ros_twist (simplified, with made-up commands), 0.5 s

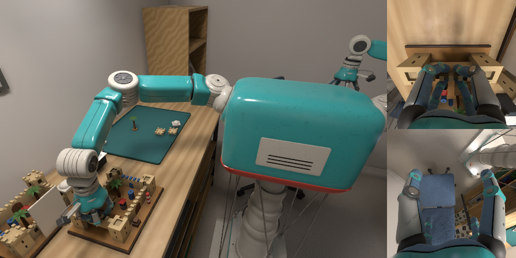R 344 -240 261, 0 0 -100, 0 100 0, 126, tips 0 -73 123, 72 0 123, 0 72 123, -72 0 123. L -377 522 79, 0 3 -100, -69 72 2, 15, tips 0 13 123, 14 0 123, 0 -15 122, -15 0 123. Base. Camera -661 158 632, 81 22 -54, 27 -96 1

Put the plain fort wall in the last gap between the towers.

right_twist: {linear: {x: 0.000, y: 0.000, z: 0.000}, angular: {x: 0.00, y: 0.00, z: 0.00}}
right_gripper: {position: 0.126}
right_thumb: {thumb_x: 0.000, thumb_y: 0.000, thumb_z: 0.000}
right_index: {index_x: 0.000, index_y: 0.000, index_z: 0.000}
right_middle: {middle_x: 0.000, middle_y: 0.000, middle_z: 0.000}
right_ring: {ring_x: 0.000, ring_y: 0.000, ring_z: 0.000}
left_twist: {linear: {x: 0.000, y: 0.000, z: -0.038}, angular: {x: 0.00, y: 0.00, z: 0.00}}
left_gripper: {position: 0.000}
left_thumb: {thumb_x: 0.000, thumb_y: 0.000, thumb_z: 0.000}
left_index: {index_x: 0.000, index_y: 0.000, index_z: 0.000}
left_middle: {middle_x: 0.000, middle_y: -0.002, middle_z: 0.000}
left_ring: {ring_x: 0.000, ring_y: 0.000, ring_z: 0.000}
cmd_vel: {linear: {x: 0.000, y: 0.000}, angular: {z: 0.000}}
